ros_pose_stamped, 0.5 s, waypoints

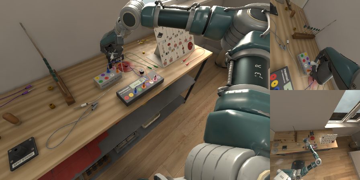R 600 -207 264, 16 -14 -98, 71 70 2, 1, tips 18 34 106, 18 57 108, 6 45 63, -10 43 56, -22 42 51. Base. Camera 121 -44 597, 56 -33 -76, -51 -86 0
pose: {position: {x: 0.6004, y: -0.2066, z: 0.2642}, orientation: {x: 0.383, y: 0.918, z: -0.034, w: 0.101}}
gripper: {position: 0.0013}
thumb: {thumb_x: 0.0185, thumb_y: 0.0344, thumb_z: 0.1057}
index: {index_x: 0.0185, index_y: 0.0569, index_z: 0.1077}
middle: {middle_x: 0.0063, middle_y: 0.0445, middle_z: 0.0631}
ring: {ring_x: -0.0103, ring_y: 0.0427, ring_z: 0.0562}
little: {little_x: -0.0219, little_y: 0.0416, little_z: 0.0511}
base: {forward: 0.0000, left: 0.0000, turn_left: 0.000}

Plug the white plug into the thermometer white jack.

pose: {position: {x: 0.6089, y: -0.3275, z: 0.2586}, orientation: {x: 0.449, y: 0.857, z: -0.112, w: 0.226}}
gripper: {position: 0.0003}
thumb: {thumb_x: 0.0181, thumb_y: 0.0391, thumb_z: 0.1030}
index: {index_x: 0.0197, index_y: 0.0507, index_z: 0.1045}
middle: {middle_x: 0.0063, middle_y: 0.0446, middle_z: 0.0631}
ring: {ring_x: -0.0097, ring_y: 0.0419, ring_z: 0.0560}
little: {little_x: -0.0212, little_y: 0.0407, little_z: 0.0518}
base: {forward: 0.0001, left: -0.0001, turn_left: 0.000}
